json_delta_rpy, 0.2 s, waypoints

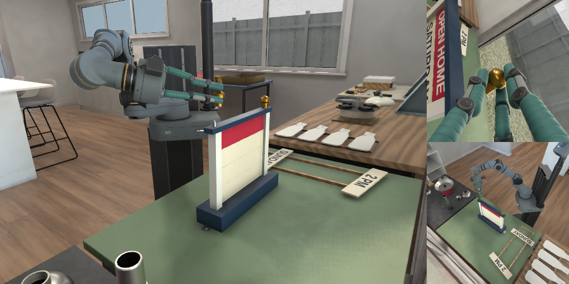R 560 122 369, -8 97 -25, -20 23 95, 27. Base. Camera 1276 29 489, -94 11 -32, 12 99 -2

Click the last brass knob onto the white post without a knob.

{"arm": {"position": {"x": 2.2, "y": -12.2, "z": -9.2}, "rotation": {"roll": 4.8, "pitch": 4.9, "yaw": -3.6}, "grip": 0.00}}
